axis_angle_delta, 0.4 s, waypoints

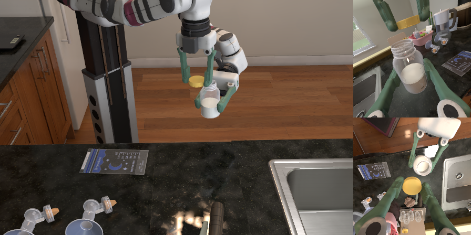R 613 -198 1178, 5 0 -100, 94 34 5, 40. L 625 -157 1085, 32 -94 -15, -95 -31 -9, 49. Camera 1117 -774 1616, -57 57 -59, 71 70 -1

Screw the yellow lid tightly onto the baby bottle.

right position: 0.1 1.9 0.1; rotation: -0.04 -0.05 1.00 17.4; gripper: 3.5
left position: 0.0 0.0 0.0; rotation: -0.21 -0.89 -0.40 0.1; gripper: 4.4
